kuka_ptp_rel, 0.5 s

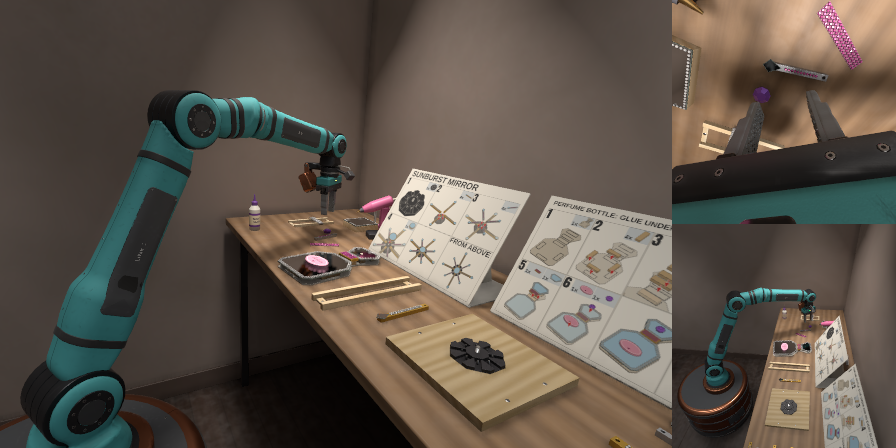R joints -17 23 79 0 78 -101, 843 246 98, 0 0 -100, -88 -48 0, 49. Base. Camera 68 -783 408, 60 76 -27, 79 -61 6

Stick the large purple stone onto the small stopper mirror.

PTP_REL {A1 -0.83, A2 2.27, A3 -0.96, A4 -0.28, A5 -1.19, A6 -2.66}
